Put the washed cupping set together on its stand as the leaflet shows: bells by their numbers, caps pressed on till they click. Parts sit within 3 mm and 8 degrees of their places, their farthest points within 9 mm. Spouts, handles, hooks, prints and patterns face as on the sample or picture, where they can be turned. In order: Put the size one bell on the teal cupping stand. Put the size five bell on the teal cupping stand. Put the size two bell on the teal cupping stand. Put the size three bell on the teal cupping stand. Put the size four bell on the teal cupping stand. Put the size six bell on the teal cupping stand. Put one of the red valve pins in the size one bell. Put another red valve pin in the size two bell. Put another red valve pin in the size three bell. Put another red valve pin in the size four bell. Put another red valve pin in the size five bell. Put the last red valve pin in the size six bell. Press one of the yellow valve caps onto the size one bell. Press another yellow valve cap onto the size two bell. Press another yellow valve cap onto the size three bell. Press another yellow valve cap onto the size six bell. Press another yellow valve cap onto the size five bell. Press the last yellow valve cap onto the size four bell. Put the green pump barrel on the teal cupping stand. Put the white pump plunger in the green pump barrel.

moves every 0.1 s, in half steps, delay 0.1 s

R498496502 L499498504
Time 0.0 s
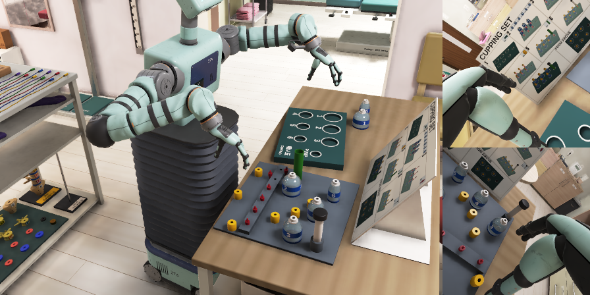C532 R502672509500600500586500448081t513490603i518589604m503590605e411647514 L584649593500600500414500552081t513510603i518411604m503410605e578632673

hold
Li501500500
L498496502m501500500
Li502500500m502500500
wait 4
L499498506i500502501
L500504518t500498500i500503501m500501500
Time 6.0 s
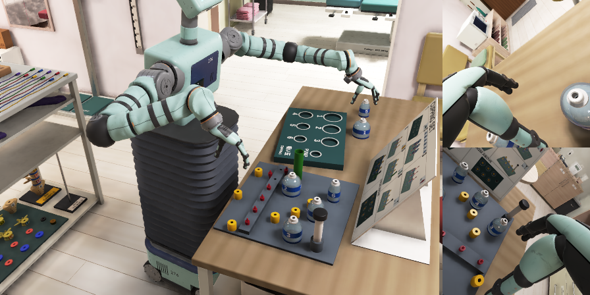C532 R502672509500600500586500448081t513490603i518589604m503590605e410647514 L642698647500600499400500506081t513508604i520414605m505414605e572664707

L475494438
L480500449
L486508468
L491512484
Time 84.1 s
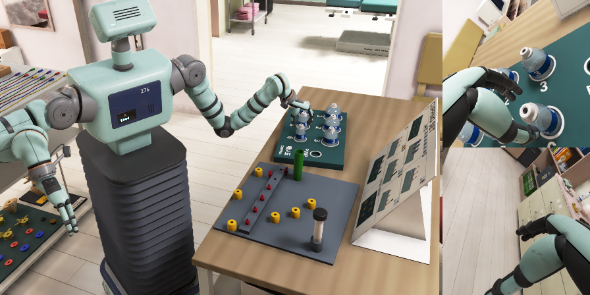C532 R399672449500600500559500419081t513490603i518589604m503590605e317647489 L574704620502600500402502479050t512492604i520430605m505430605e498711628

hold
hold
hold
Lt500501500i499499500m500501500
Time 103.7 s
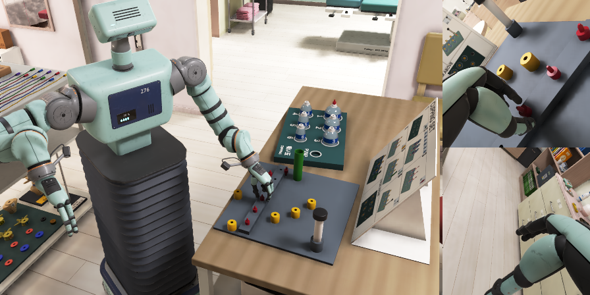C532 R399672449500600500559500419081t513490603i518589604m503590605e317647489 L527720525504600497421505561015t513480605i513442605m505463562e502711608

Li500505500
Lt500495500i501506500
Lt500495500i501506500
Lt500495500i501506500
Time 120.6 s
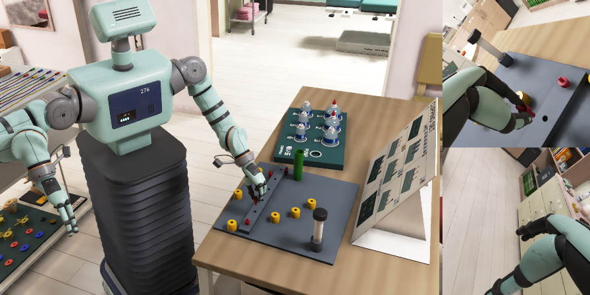C532 R399672449500600500559500419081t513490603i518589604m503590605e317647489 L521708512503600497427504569003t513473604i513451605m506463554e505706593

L534416548500484498500e487494466
L547430564500482498500
L556450577500480498500
L563466583502480498500
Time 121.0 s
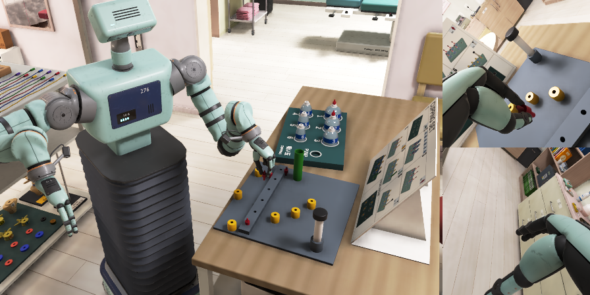C532 R399672449500600500559500419081t513490603i518589604m503590605e317647489 L530692523504600496420506560003t513473604i513451605m506463553e502706586

L564480585502480498500e511504522
L566490587501480496500e522504538
L567492589501480496500e525502544
L567490589500480498500e527498546
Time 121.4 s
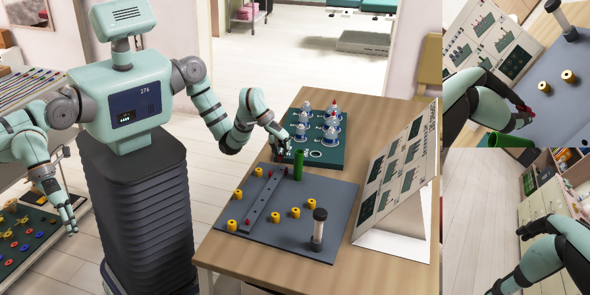C532 R399672449500600500559500419081t513490603i518589604m503590605e317647489 L544688541507600497412507547003t513473604i513451605m506463553e503707590

L564490587500480498500e528496549
L564492587502482498500e529494555
L564490585502482498500e532490559
L564490585499480496500e530488561
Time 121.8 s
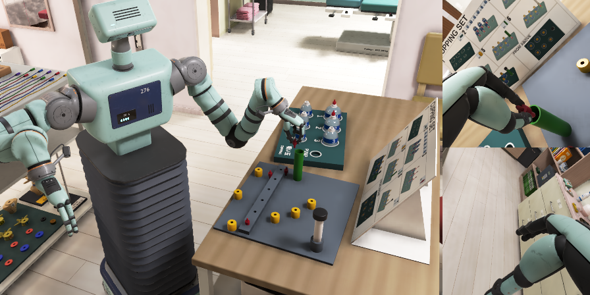C532 R399672449500600500559500419081t513490603i518589604m503590605e317647489 L559687560508600498407508535003t513472604i513451605m506463553e509706600

L564490585499480496500e527486562
L564490587500480498500e524482560
L564490587500480498500
L564490585501482496500
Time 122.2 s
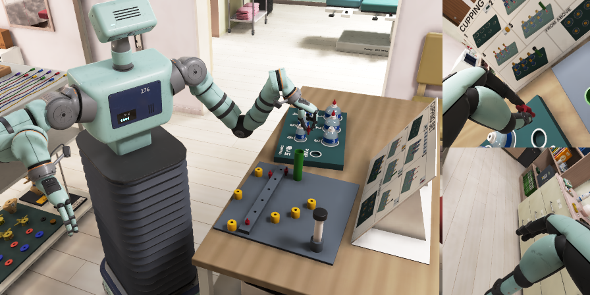C532 R400672449500600500559500419081t513490603i518589604m503590605e317647489 L573685578509600498403510520003t513472604i513451605m506463553e515703613

L564490585501482496500
L564492585499480496500
L561498584500480498500
L559506580500482498500
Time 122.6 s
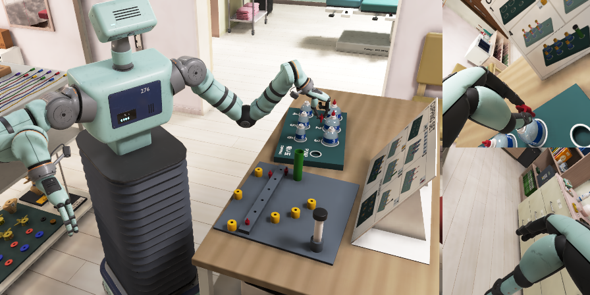C532 R400672449500600500559500419081t513490603i518589604m503590605e317647489 L588684596511599500401511506003t513472604i513451605m506463553e519698625

L553516571499486496500
L542526559501488496500
L529536541502490498500
L517540525
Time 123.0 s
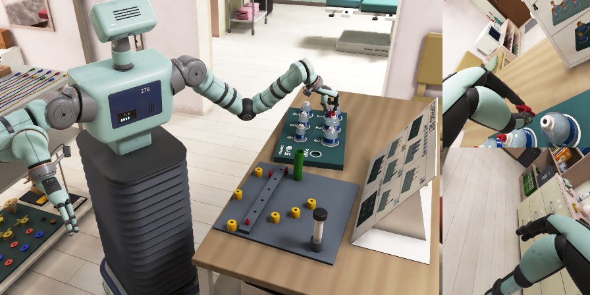C532 R400672449500600500559500419081t513490603i518589604m503590605e317647489 L599689611513599501401513496003t513472604i513451605m506463553e519695633

L509534513500498498500
L501524506
L498512502
hold
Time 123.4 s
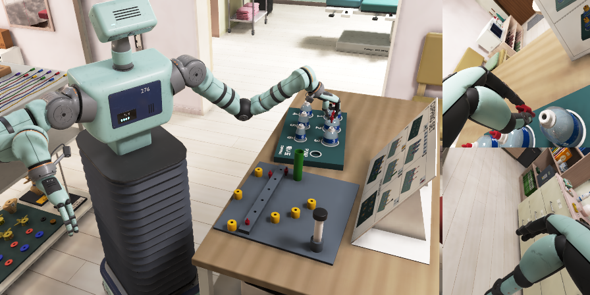C532 R400672449500600500559500419081t513490603i518589604m503590605e317647489 L601696613513599501401513494003t513473604i513451605m506463553e517696637

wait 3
L498496500
L496496499
hold
hold
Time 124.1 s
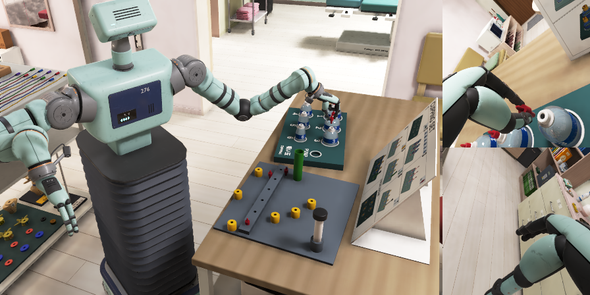C532 R400672449500600500559500419081t513490603i518589604m503590605e317647489 L601696613513599501401513494003t513473604i513451605m506463553e516697637

hold
L502504498499498504500t502489496m500499500
L505512497499500506500
L505514497499500506500
L502512498499500504500
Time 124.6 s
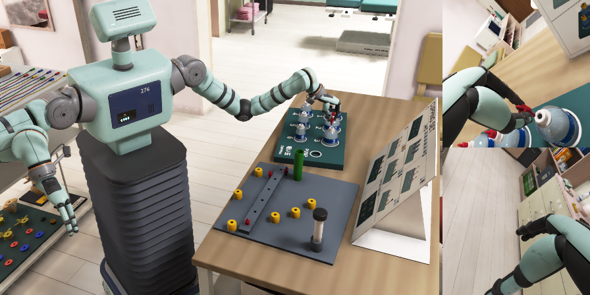C532 R400672449500600500559500419081t513490603i518589604m503590605e317647489 L601697612511599501401511494003t513472604i513451605m506462553e517697636

L500510500498500502500
L498508502
L498504502
L498500500
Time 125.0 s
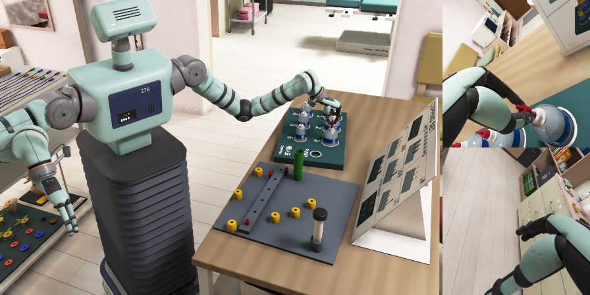C532 R400672449500600500559500419081t513490603i518589604m503590605e317647489 L602700612508600500401508493004t513472604i513451605m506462553e517697635

hold
hold
L498502502
L498508502
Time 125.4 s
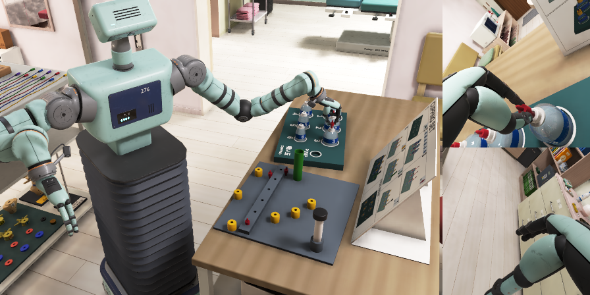C532 R400672449500600500559500419081t513490603i518589604m503590605e317647489 L602701612508600500401508493004t513472604i513451605m506462553e516697635

L498510502
L498510500
hold
hold
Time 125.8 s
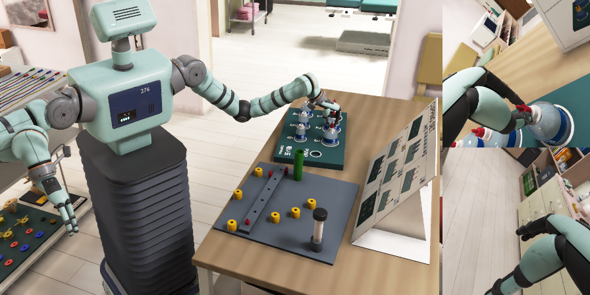C532 R400672449500600500559500419081t513490603i518589604m503590605e317647489 L602703612508600500401508493004t513472604i513451605m506462553e515698636

hold
Lt500494499i501506499
Lt500499500i500501500
Lt500501500i500499500
Lt500502500i500499500
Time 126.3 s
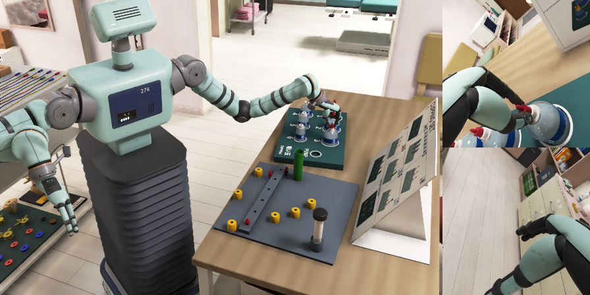C532 R400672449500600500559500419081t513490603i518589604m503590605e317647489 L602704612508600500401508493005t513473604i513450606m506462553e515698636

L500498502t500502499i500498499
Lt501503500i500497500
Lt500505500i500494500m500501503
hold
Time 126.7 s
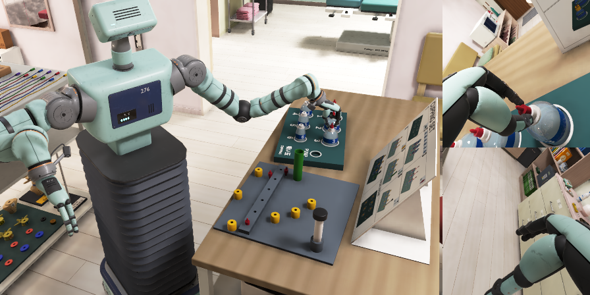C532 R400672449500600500559500419081t513490603i518589604m503590605e317647489 L602704612508600500401508493008t513476604i513447605m506462553e515698636

Lt500502500m499501506
Lt500501500m499500505
L498488500m500500505
L498472500m500501503
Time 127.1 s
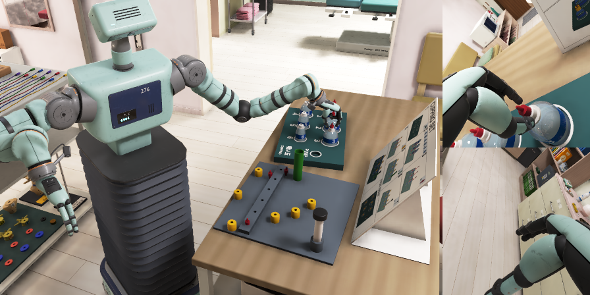C532 R400672449500600500559500419081t513490603i518589604m503590605e317647489 L602704612508600500401508493014t513479604i513442606m505463559e515698636

L491460494m500500502
L482458479500502500500
L467464458500506500500i500499499
L451472438500510500500e498512472
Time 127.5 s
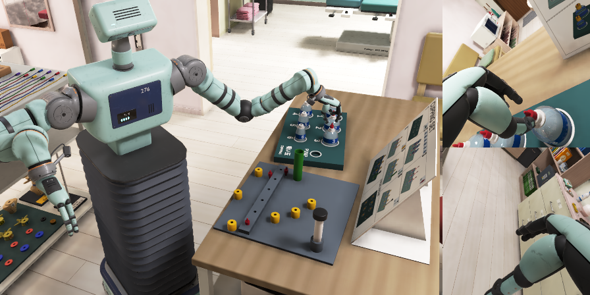C532 R400672449500600500559500419081t513490603i518589604m503590605e317647489 L600697610509600500401509494014t513479604i513442606m505464562e517697633

L441480426500512502500i500499500
L435488419500516502500
L435492417500518502500
L435494417500518502500
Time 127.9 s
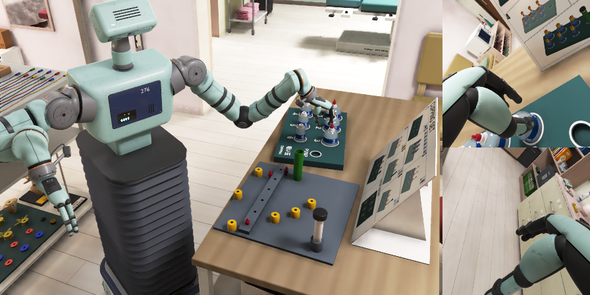C532 R400672449500600500559500419081t513490603i518589604m503590605e317647489 L588693594509600500400509503014t513479604i513441605m505463562e516701626

L435496417498518502500
L434496415498518502500e484516448
L434496415500520502500
L435496417500520502500
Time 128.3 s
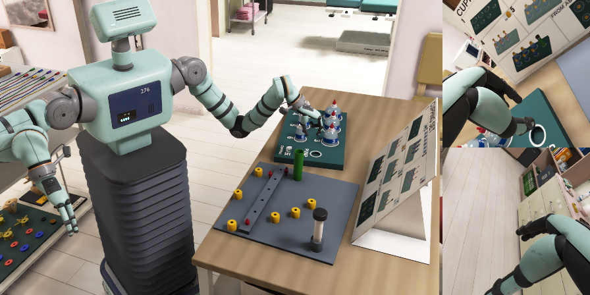C532 R400672449500600500559500419081t513490603i518589604m503590605e317647489 L574692576508600499402508516014t513479604i513441605m505463562e512705615

L435496417498518502500
L435496417498518502500
L437496417500518502500e478504441
L437496419500518502500e479500445
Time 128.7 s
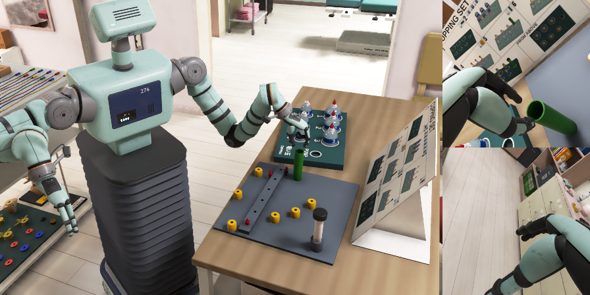C532 R399672449500600500559500419081t513490603i518589604m503590605e317647489 L559692557507600498405507530014t513479604i513441605m505463562e507708601

L435494419500518502500e477500447
L435494419498518502500
L437496419498518502500
L437496419500518502500
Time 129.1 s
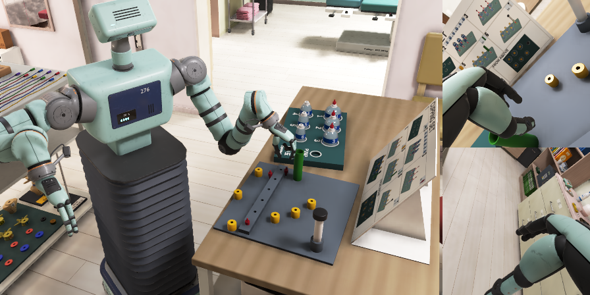C532 R399672449500600500559500419081t513490603i518589604m503590605e317647489 L545691539506600498410506543014t513479604i513441605m505463562e501707589

L437496419500520502500e486490460
L437496421498520502500e493486465
L437502421498518500500e496486468
L437510421498518500500e501486475
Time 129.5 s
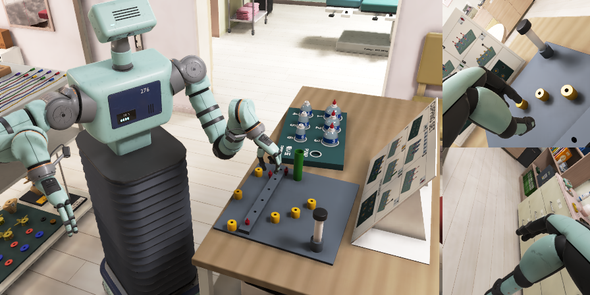C532 R399672449500600500559500419081t513490603i518589604m503590605e317647489 L530691520505600498417505555014t513479604i513441605m505463562e497705580

L441524426498518502500e520484490
L448540435498516502500e538484507
L462556451498514502500
L476564470498510502500
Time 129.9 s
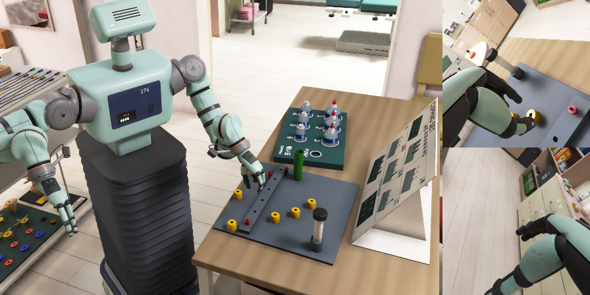C532 R399672449500600500559500419081t513490603i518589604m503590605e317647489 L517697503505600498424505565014t513479604i513441605m505463562e500702576

L489556486498506502500e507508523
L497542496498504502500
L500526502
L501510504
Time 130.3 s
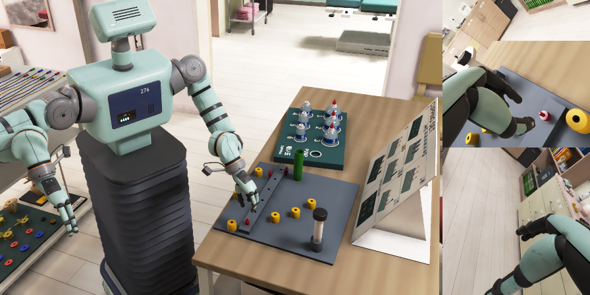C532 R399672449500600500559500419081t513490603i518589604m503590605e317647489 L513709498503600498428504569014t513479604i513441605m505463562e502703580

hold
hold
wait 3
L501496506
hold
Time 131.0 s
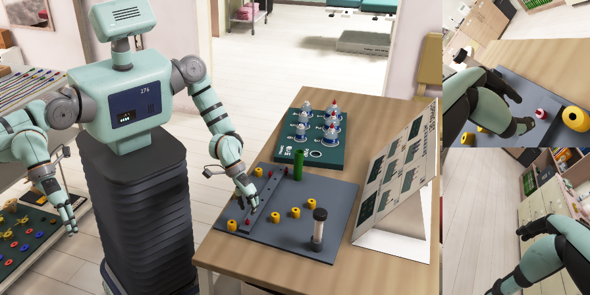C532 R399672449500600500559500419081t513490603i518589604m503590605e317647489 L513710499503600497428504570014t513479604i513441605m505463562e503703582

hold
hold
L501512496
L500526492
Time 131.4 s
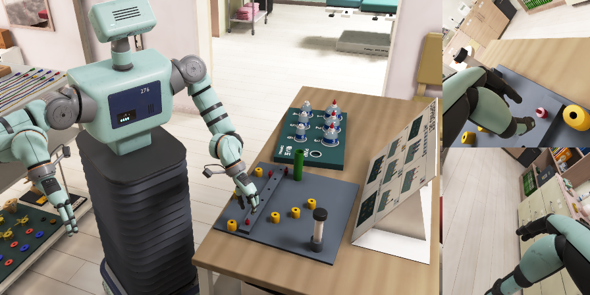C532 R399672449500600500559500419081t513490603i518589604m503590605e317647489 L514711499503600497428504569014t513479604i513441605m505463562e503703582

L501532494
L500530498
L500526500
L500520502
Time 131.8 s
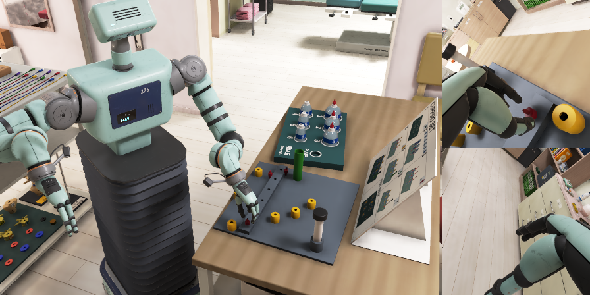C532 R399672449500600500559500419081t513490603i518589604m503590605e317647489 L514718497503600497428504569014t513479604i513441605m505463562e503704583

L500510502
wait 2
Lt500498500i500503500
Lt500496500i500505500
Li500505500
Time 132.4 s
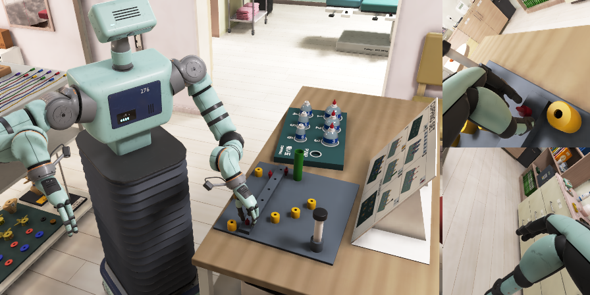C532 R399672449500600500559500419081t513490603i518589604m503590605e317647489 L514720497503600497428504569014t513479604i513442605m505463562e503704584

Lt500496500i500505500
Li500505500
Lt499497500i500506500
Lt499497500i500506500
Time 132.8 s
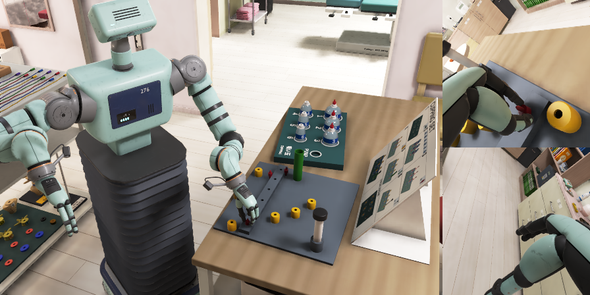C532 R399672449500600500559500419081t513490603i518589604m503590605e317647489 L514720497503600497428504569006t513474604i513448606m505463562e503704584

Lt500499500i500503499
Lt501495498i501506497m500500499
Lt501490497i501509496m500500497
Lt501489497i502509497
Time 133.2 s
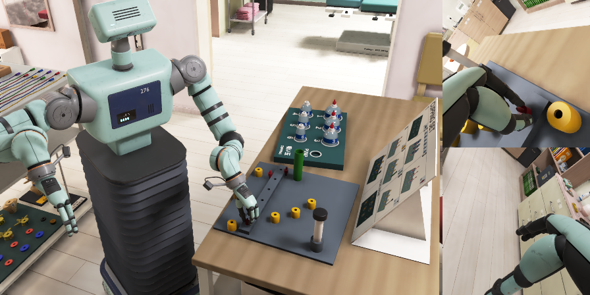C532 R399672449500600500559500419081t513490603i518589604m503590605e317647489 L514720497503600497428504569005t513475604i513451605m505463562e503704584

Li502509497m500500497
Lm500500497
hold
Lm500500497
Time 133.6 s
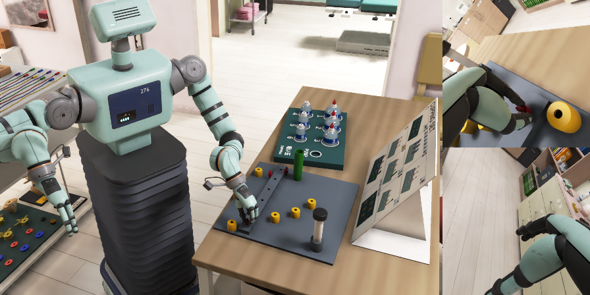C532 R399672449500600500559500419081t513490603i518589604m503590605e317647489 L514720497503600497428504569004t513473604i514451605m505463558e503704584

L501496504
L501484504
L501470504m500500498
L504460509
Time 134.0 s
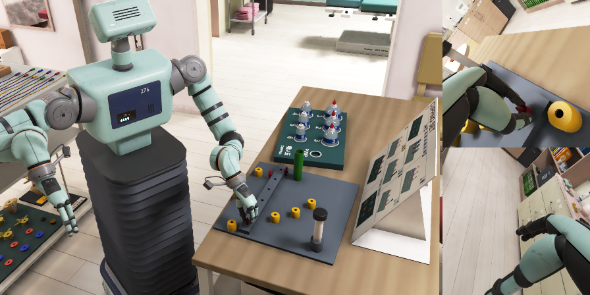C532 R399672449500600500559500419081t513490603i518589604m503590605e317647489 L514719497503600497428504570004t513473604i514451605m505463555e503704584

L510456520e506496499
L521458545500496500500t502490497m500499499e509504516
L534464569500492500500
L541470586500486500500
